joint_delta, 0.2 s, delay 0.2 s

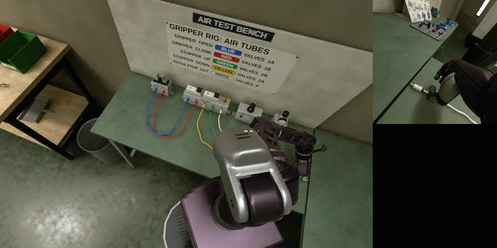R joints 52 22 123 75 -101 -66 128, 87 -527 64, -19 -29 -94, -80 61 -2, 8, tips 14 25 91, 14 54 92, 6 36 62, -8 34 55, -18 33 50. Torso joints 866. Base. Camera 48 90 1046, 44 -16 -89, -33 -94 1

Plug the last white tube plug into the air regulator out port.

R461520513433505497535499t500500500i500500500m500500500r500500500l500500500 B500500500
